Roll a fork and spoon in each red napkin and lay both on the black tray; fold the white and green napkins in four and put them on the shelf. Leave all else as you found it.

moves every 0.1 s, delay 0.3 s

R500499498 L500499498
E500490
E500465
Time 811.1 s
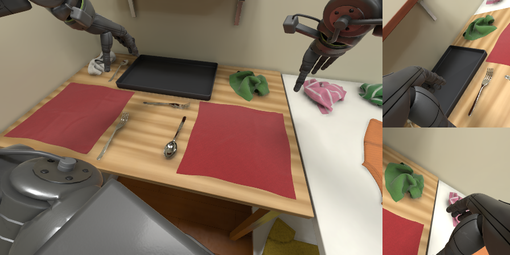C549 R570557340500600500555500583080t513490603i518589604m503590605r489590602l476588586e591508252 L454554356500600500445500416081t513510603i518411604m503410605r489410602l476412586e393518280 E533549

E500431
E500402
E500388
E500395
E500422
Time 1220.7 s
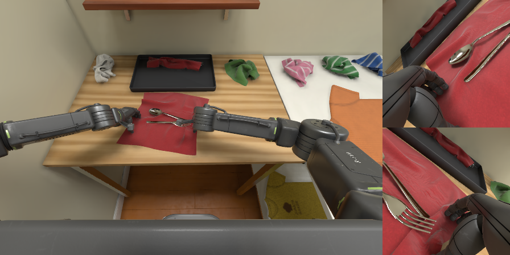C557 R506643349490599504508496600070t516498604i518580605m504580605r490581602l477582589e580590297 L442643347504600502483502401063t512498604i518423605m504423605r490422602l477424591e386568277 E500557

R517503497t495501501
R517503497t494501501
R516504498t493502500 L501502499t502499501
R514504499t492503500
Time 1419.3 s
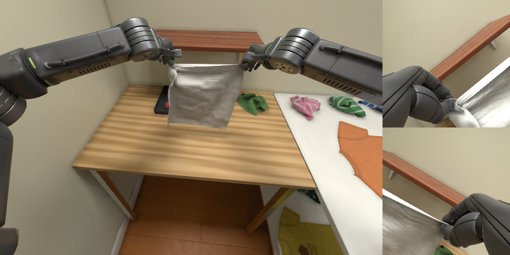C545 R545560380478588543509458590000t514547600i518551607m504541602r489541602l476543592e604541285 L484558386514590541490542410000t514459601i517452605m504452606r490457602l476456592e412538305 E506545

hold
hold
hold
hold
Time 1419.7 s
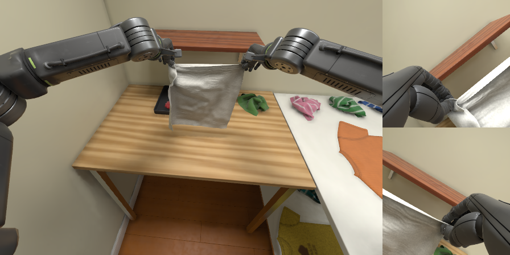C545 R545560380478588543509458590000t514547600i518551607m504541602r489541602l476543592e604541285 L484558386514590541490542410000t514459601i517452605m504452606r490457602l476456592e412538305 E506545

hold
hold
hold
hold
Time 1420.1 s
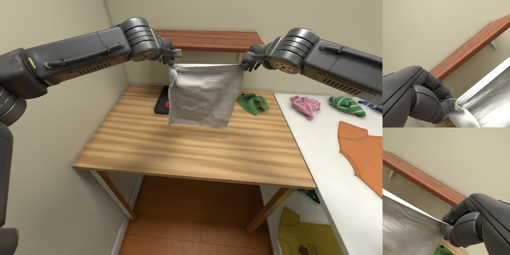C545 R545560380478588543509458590000t514547600i518551607m504541602r489541602l476543592e604541285 L484558386514590541490542410000t514459601i517452605m504452606r490457602l476456592e412538305 E506545

hold
hold
hold
hold
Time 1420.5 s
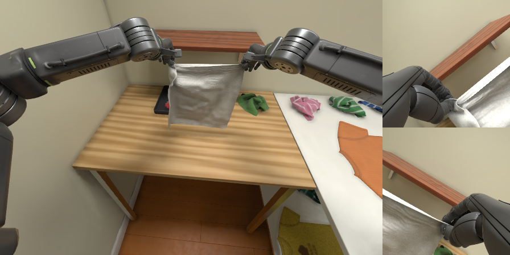C545 R545560380478588543509458590000t514547600i518551607m504541602r489541602l476543592e604541285 L484558386514590541490542410000t514459601i517452605m504452606r490457602l476456592e412538305 E506545

hold
hold
hold
hold
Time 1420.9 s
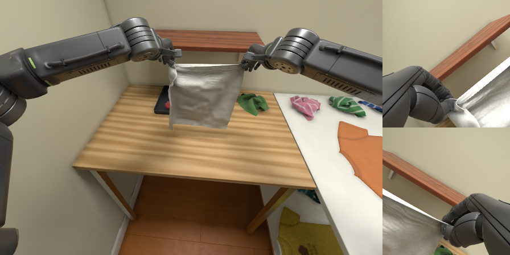C545 R545560380478588543509458590000t514547600i518551607m504541602r489541602l476543592e604541285 L484558386514590541490542410000t514459601i517452605m504452606r490457602l476456592e412538305 E506545

hold
hold
hold
R501499500501501500500 L498502500499499499500
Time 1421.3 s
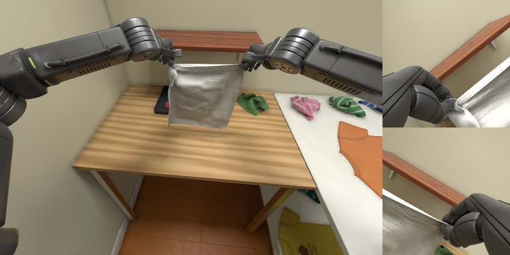C545 R545560380478588543509458590000t514547600i518551607m504541602r489541602l476543592e604541285 L484558386514590541490542410000t514459601i517452605m504452606r490457602l476456592e412538305 E506545

R499498502 L501504502
R497497503501501499500 L504506503498499497500
R496495504500501499500 L506508504498499497500
R495493504500501498500 L506510504498499495500
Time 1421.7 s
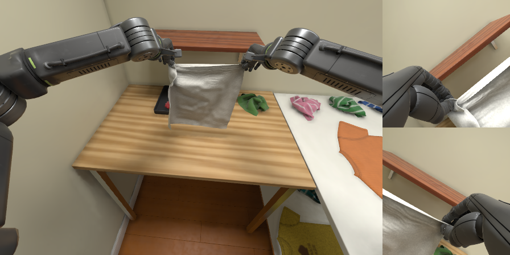C545 R544560380478588543509458590000t514547600i518551607m504541602r489541602l476543592e604541285 L484559386514590540491542410000t514459601i517452605m504452605r490457602l476456592e413538305 E506545

R493491505501501498500 L505512504497499493500
R492488505502502498500 L504513505496500490500e503507503
R493485506502502498500 L503514505495500488500
R492482506502501498500 L503516506495500486500
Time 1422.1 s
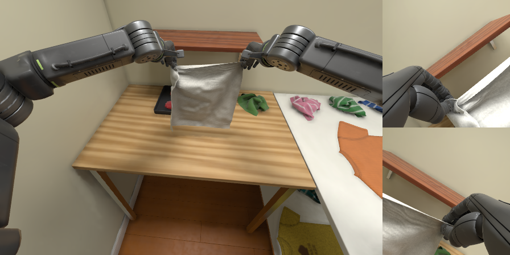C545 R543558381481588543509458590000t514547599i517551607m504541602r489541602l476543592e601540287 L486562388518591538494540408000t513459601i517452605m504453605r490457602l476456592e414540306 E506545

R493481507503501497500 L503517506494499484500
R492480507503501497500 L502518506494499483500
R493479507503502497500 L502518505494499481500
R492479506503502497500 L502518505495499481500
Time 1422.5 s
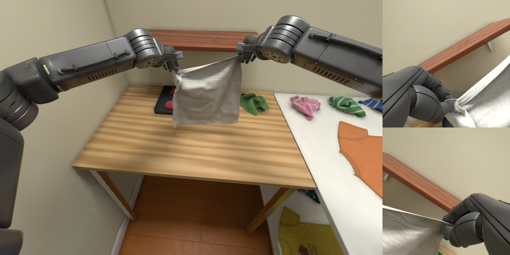C545 R541554384483588545510456589000t514547600i517551607m504541602r489541602l476543592e599538289 L488566390529590533498535407000t514459601i517452605m504454605r490457602l476456592e414542306 E506545

R492479505503502497500 L503517504495498481500
R493481505503501497500e486488505 L503515503495497482500
R493482504503501497500 L504514502496497482500
R494484503 L506513501496496482500
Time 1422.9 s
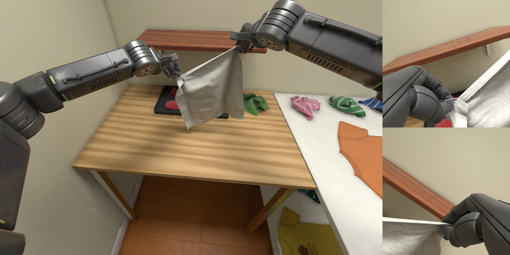C545 R538546387488586549510452587000t514547600i517551607m504541602r489541602l476543592e593534292 L489573392550582527507527404000t514459601i517452605m504454605r490457602l476456592e413551307 E506545

R493484502502502498500 L508513500497496482500
R493485502502502498500 L512512499497495482500
R493485503502502498500 L514512499497494481500
R493485502502501498500 L517512498497494481500e509525501
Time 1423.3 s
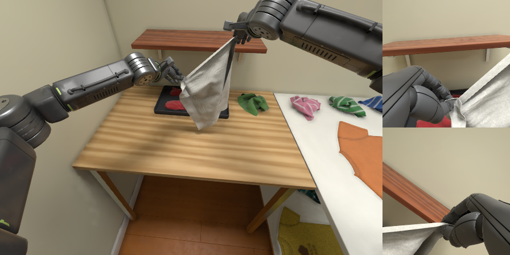C545 R536541389491586551509450586000t514546600i517551607m504540602r489541602l476543592e590531292 L491577393564573525515520403000t514459601i517452605m504453605r490457602l476456592e413556306 E506545

R492485502502501498500 L519512498498493481500e512528501
R492486501503501498500 L520512497498493481500
R493487501502502498500 L520511497499493482500t502482490
R494488501 L518510497499493484500
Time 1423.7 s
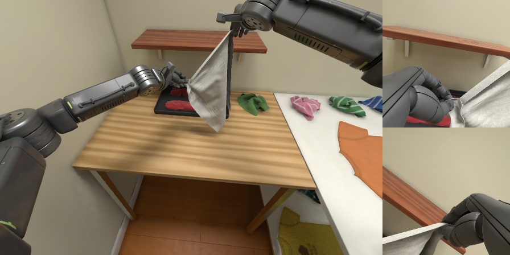C545 R533537390495585553509448585000t514546600i517551607m504540602r489541602l476543592e586529294 L497581394577557527525512404000t514459601i517452605m504453605r490457602l476456592e414564306 E506545

R495489501502501499500 L515509497499494487500
R496491500 L512507497500495490500i500517493m500507496
R498493499 L509505498500496493500t502484492i500515494m500506496r500501500
L505503498t501488494i500513495m500505497
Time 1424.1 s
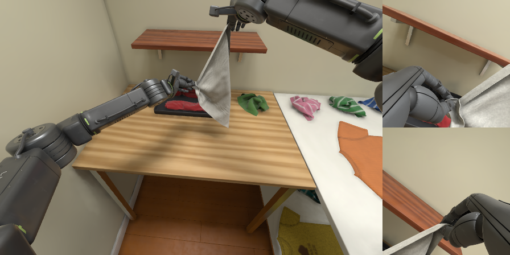C545 R530533392498584554509446584000t515546600i516552607m504541602r489541602l476543592e581526295 L504584393586538533535503406000t514459601i517452605m504453605r490457602l476456592e420577306 E506545

Lt500489495i499512496
Lt500494498i499509497m500503498r500498500l500498500
Lt498504501i499503499m500500499r500495500l500495500
Lt498510503i499499500m500498500r500492500l499494500
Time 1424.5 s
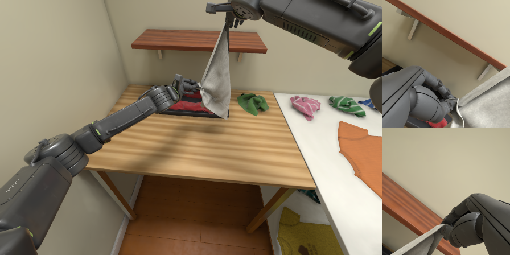C545 R529532392498583555509445583000t515545600i516552607m504540602r489541602l476543592e580526295 L507585393588531537538500408000t515460601i518452605m504453605r489458602l476456592e423582305 E506545

Lt498511503m500496501l500494500
Lt499510502i500498500
Lt500505501i500497500r500498500l501497500
Lt500505500i500495500m500496500r500496500l500495500
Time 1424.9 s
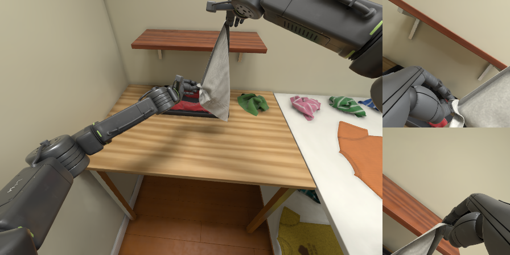C545 R529531392498583556509445583000t515545600i515552607m504540602r489541602l476543592e580526295 L507585393588531537539500408002t513466604i518452605m504452605r489452602l476451592e423582305 E506545

Lt500503500i500496500r500496500l500496500
hold
hold
hold
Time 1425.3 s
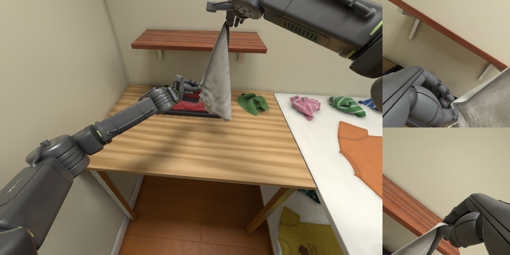C545 R529531392498583556509445583000t515545600i515552607m504540602r489541602l476543592e580526295 L507585393588531537539500408013t512474605i518448605m504448605r489448602l477446592e423582305 E506545

Lt500502500i500498500m500498500r500498500l500498500
Lt500504500i500495500m500495500r500495500l500495500
Li500496500l500496500
hold
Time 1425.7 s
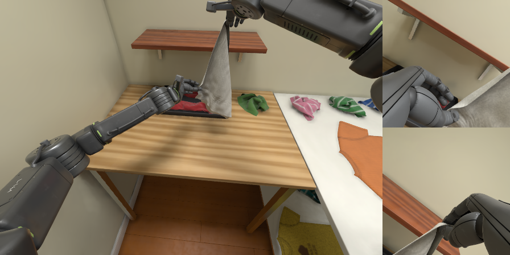C545 R529531392498583555509445583000t515545600i515552607m504540602r489541602l476543592e580526295 L507585393588531537539500408016t512475605i518446605m504446605r489446602l477444592e423582305 E506545

hold
hold
Lt500502500i500499500m500499500r500499500l500499500
Lt500505500i500495500m500496500r500496500l500495500
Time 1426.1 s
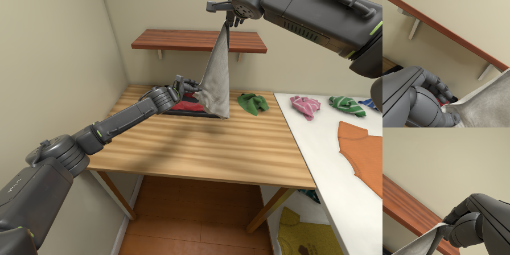C545 R529531392498583555509445583000t515545600i515552607m504540602r489541602l476543592e580526295 L507585393588531537539500408024t512479605i518442605m504442605r489441602l477440592e423582305 E506545

hold
hold
hold
hold
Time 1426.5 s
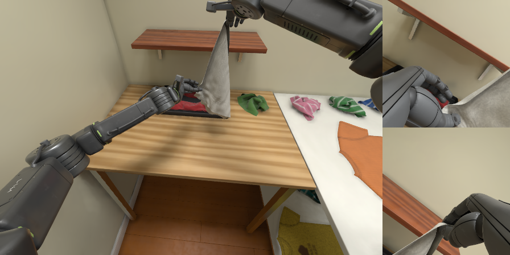C545 R529531392498583555509445583000t515545600i515552607m504540602r489541602l476543592e580526295 L507585393588531537539500408028t512481605i518441605m504440605r489440602l477439592e423582305 E506545

Lt501501500i500499500m500499500r500499500l500499500
Lt501504500i500496500m500496500r500496500l500496500
Lm500496500r500496500
hold
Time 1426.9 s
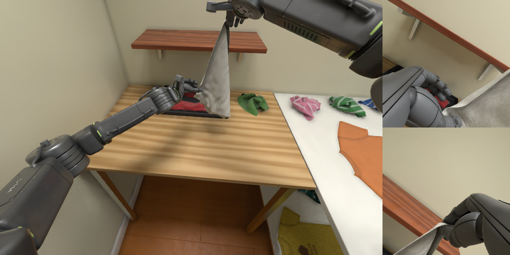C545 R529531392498583555509445583000t515545600i515552607m504540602r489541602l476543592e580526295 L507585393588531537539500408034t512484605i518437605m504438605r489437602l477435592e423582305 E506545

hold
hold
Lt500502500i500498500m500498500r500498500l500498500
Lt500503500i500497500m500497500r500497500l500497500
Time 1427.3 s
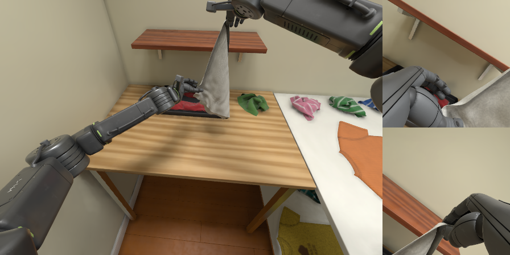C545 R529531392498583555509445583000t515545600i515552607m504540602r489541602l476543592e580526295 L507585393588531537539500408041t513487605i518434605m504434605r489433602l477431592e423582305 E506545

hold
hold
Lt500502500i500498500m500498500r500498500l500499500
Ll500499500
L500500498i500499500
